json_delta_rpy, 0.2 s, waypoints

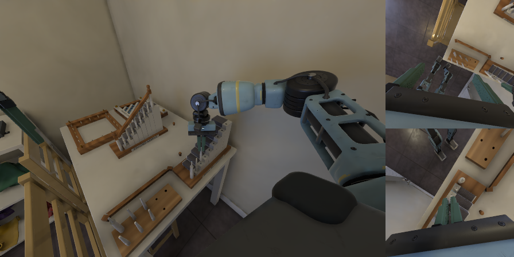R 504 -271 182, -24 12 -96, 47 88 -1, 6. L 440 175 451, 0 0 -100, 47 -88 0, 110. Base. Head -29 38. Camera 174 -42 607, 69 -39 -62, -49 -87 0

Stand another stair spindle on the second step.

{"right": {"position": {"x": 0.9, "y": -0.5, "z": -9.0}, "grip": 0.00}, "left": {"position": {"x": 0.1, "y": 0.0, "z": -0.1}}, "base": {"forward": 0.0, "left": 0.1, "turn_left": 0.0}}
